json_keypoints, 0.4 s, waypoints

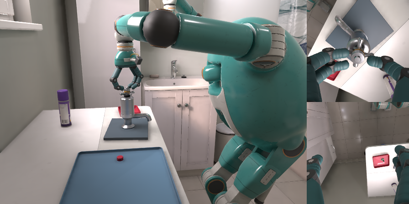R 275 -343 329, 0 0 -100, 0 100 0, 126, tips 0 -75 146, 12 74 147, -12 74 147. L 492 24 166, 0 -1 -100, 80 61 -1, 28, tips 0 23 130, 12 -22 131, -12 -22 131. Base. Camera 469 931 374, -8 -96 -28, -100 9 0
{"right": {"points": [274.8, -342.9, 449.1, 274.9, -416.0, 329.2, 275.1, -269.9, 329.1], "thumb": [0.0, -74.9, 145.6], "index": [11.5, 73.6, 146.7], "middle": [-11.5, 73.6, 146.7]}, "left": {"points": [491.9, 24.8, 285.9, 510.9, 38.5, 165.7, 472.5, 9.3, 166.0], "thumb": [0.0, 23.5, 129.8], "index": [11.5, -21.9, 131.0], "middle": [-11.5, -21.9, 130.9]}, "base": [0.0, 0.0, 0.000]}

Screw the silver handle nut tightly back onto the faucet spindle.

{"right": {"points": [274.9, -343.0, 449.1, 274.9, -416.1, 329.1, 275.1, -270.0, 329.0]}, "left": {"points": [492.9, 24.2, 285.1, 495.1, 46.9, 165.1, 490.1, 1.6, 165.1], "thumb": [0.0, 21.4, 129.8], "index": [11.5, -19.9, 131.0], "middle": [-11.5, -19.9, 130.9]}, "base": [0.1, -0.5, 0.000]}
